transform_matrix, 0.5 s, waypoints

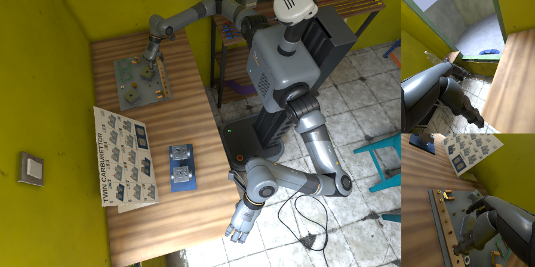R 549 -367 88, -1 0 -100, 78 62 0, 56, tips 17 -5 124, 28 92 125, 6 44 75, -13 40 67. L 423 510 239, 1 0 -100, -64 -77 0, 96, tips 17 13 122, 29 -106 123, 6 -107 125, -18 -107 121. Base. Camera 523 502 1064, -8 -38 -92, -96 29 -3
right matrix: -0.622 0.783 -0.007 0.549 0.783 0.622 0.002 -0.367 0.006 -0.005 -1.000 0.088; gripper: 0.056; thumb: 0.017 -0.005 0.124; index: 0.028 0.092 0.125; middle: 0.006 0.044 0.075; ring: -0.013 0.040 0.067
left matrix: 0.770 -0.639 0.006 0.423 -0.639 -0.770 -0.004 0.510 0.007 -0.001 -1.000 0.239; gripper: 0.096; thumb: 0.017 0.013 0.122; index: 0.029 -0.106 0.123; middle: 0.006 -0.107 0.125; ring: -0.018 -0.107 0.121
base: 0.000 0.000 0.000

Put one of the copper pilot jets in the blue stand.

right matrix: -0.619 0.785 -0.009 0.549 0.785 0.619 0.004 -0.368 0.009 -0.004 -1.000 0.072; gripper: 0.023; thumb: 0.017 0.018 0.124; index: 0.026 0.069 0.125; middle: 0.006 0.043 0.075; ring: -0.013 0.040 0.066
left matrix: 0.770 -0.639 0.006 0.423 -0.639 -0.770 -0.004 0.509 0.007 -0.001 -1.000 0.239
